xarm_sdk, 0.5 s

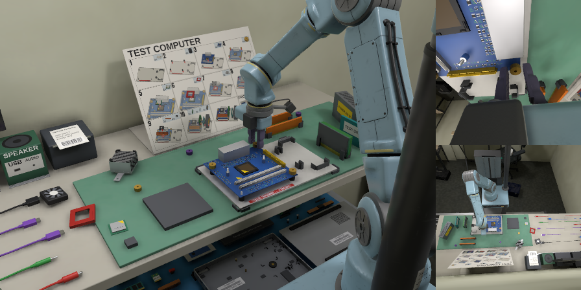R 521 -59 53, 0 -1 -100, 100 7 0, 23. Base. Camera -257 564 625, 73 -46 -50, -55 -84 -2
arm.set_servo_cartesian([520.7, -59.4, 53.3, -179.7, 0.3, 93.9])
arm.set_gripper_position(269)
base.move(0.0, 0.0, 0.0)

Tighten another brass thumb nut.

arm.set_servo_cartesian([527.0, -68.7, 52.8, -180.0, 0.0, 152.0])
